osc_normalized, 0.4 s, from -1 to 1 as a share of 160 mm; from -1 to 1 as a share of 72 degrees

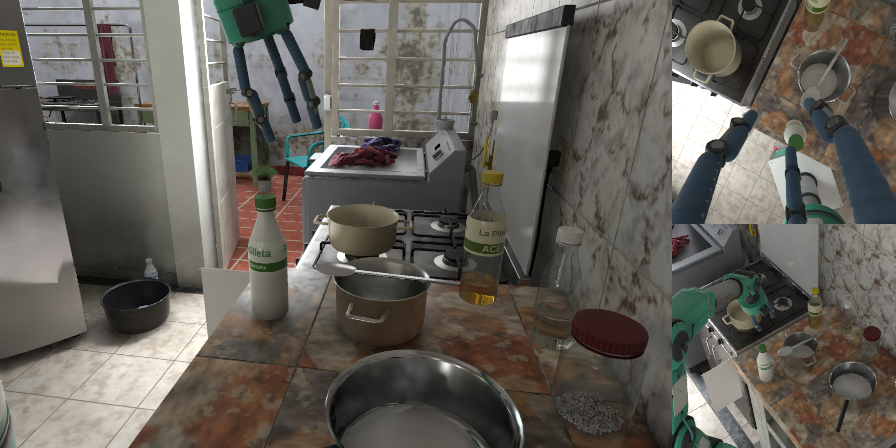R 620 -82 324, 33 -4 -94, 37 -91 17, 72. Camera 244 -719 423, 55 76 -34, 81 -58 1

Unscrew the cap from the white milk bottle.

[-0.268, 0.003, -0.231, 0.013, 0.183, 0.088, -0.13]
